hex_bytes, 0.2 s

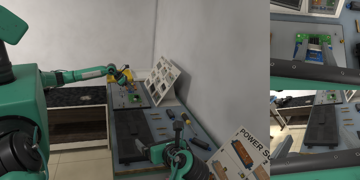R 78 440 490, -33 34 88, 94 1 35, 110. L -5 569 1165, 71 70 3, 4 0 -100, 33. Base. Camera 684, 1 45 89, 100 -3 0

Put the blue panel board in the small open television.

8008008008008008000006DB5DE6CC897802767FF6800800800
